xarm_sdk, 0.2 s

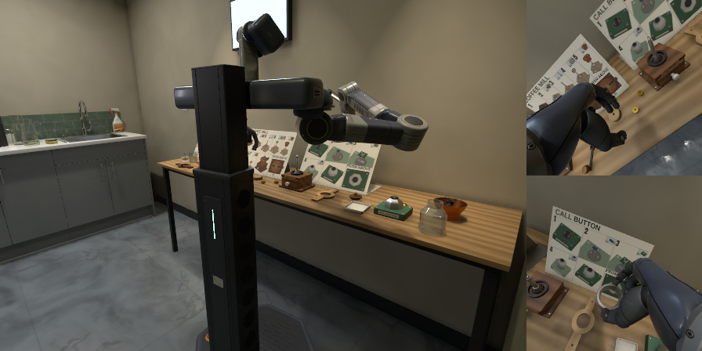R 503 -138 295, 5 37 -93, 99 -14 0, 31, tips 15 14 124, 15 75 125, 6 45 63, -11 43 56, -22 42 51. L 413 318 214, 0 0 -100, -96 26 0, 41, tips 14 -18 124, 24 -75 125, 6 -75 125, -10 -40 66, -22 -39 59. Base. Camera -741 -614 473, 78 57 -27, 59 -81 -3
right.set_servo_cartesian([503.1, -137.6, 294.5, -179.7, -21.8, 81.6])
right.set_gripper_position(272)
right.move_thumb(14.7, 14.4, 124.1)
right.move_index(15.0, 75.4, 125.3)
right.move_middle(6.2, 45.0, 63.0)
right.move_ring(-10.6, 43.0, 55.6)
right.move_little(-22.1, 41.6, 51.1)
left.set_servo_cartesian([413.4, 318.1, 213.8, -179.9, 0.0, -105.3])
left.set_gripper_position(367)
left.move_thumb(14.5, -18.3, 123.9)
left.move_index(23.6, -74.9, 125.3)
left.move_middle(6.3, -74.8, 125.0)
left.move_ring(-9.9, -40.0, 65.7)
left.move_little(-21.6, -39.5, 59.1)
base.move(0.0, 0.0, 0.0)

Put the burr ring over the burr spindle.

right.set_servo_cartesian([514.8, -76.9, 278.5, -179.8, -22.1, 85.1])
right.set_gripper_position(137)
right.move_thumb(15.6, 26.4, 122.5)
right.move_index(16.3, 63.4, 123.4)
right.move_middle(6.3, 45.0, 63.0)
right.move_ring(-10.8, 43.3, 55.2)
right.move_little(-21.5, 41.1, 51.6)
left.set_servo_cartesian([413.3, 318.1, 214.1, -179.8, 0.0, -105.3])
left.set_gripper_position(370)
left.move_thumb(14.6, -18.4, 123.9)
left.move_index(23.6, -75.4, 125.0)
left.move_middle(6.5, -75.4, 125.0)
left.move_ring(-9.9, -40.1, 65.8)
left.move_little(-21.1, -39.7, 58.3)
base.move(0.0, 0.2, 0.0)
